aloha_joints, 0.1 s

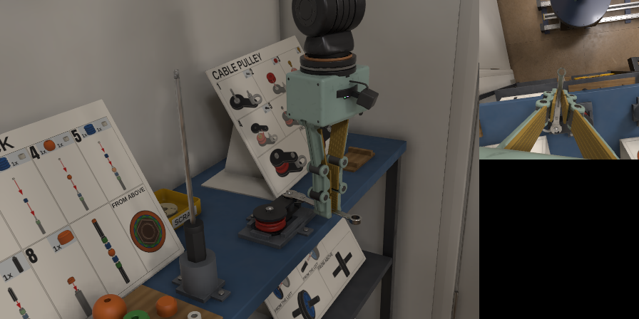R joints 23 39 120 1 21 -9, 631 -257 61, 0 1 -100, 26 96 1, 12. Torso joints 47. Camera 272 506 495, 54 -75 -38, -83 -56 -7
[0.408, 0.680, 2.096, 0.023, 0.366, -0.163, 0.07, 0.047]

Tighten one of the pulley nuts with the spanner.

[0.388, 0.679, 2.101, 0.079, 0.361, 0.005, 0.00, 0.047]
